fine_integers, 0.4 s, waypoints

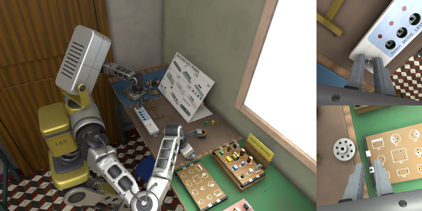R 427 -311 133, 43 0 -90, 0 -100 0, 17. L 390 204 41, 0 0 -100, -90 -44 0, 16. Base. Camera 27 -795 932, 34 69 -64, 90 -45 0
42689,-31104,13348,-30615,42,-6978,1708,39026,20408,4054,26657,-16583,-9,1584,0,0,0

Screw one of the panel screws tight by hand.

42715,-31090,13358,-30616,-20,-6971,1708,39039,20440,4017,30337,-8398,11,1584,-2,2,2
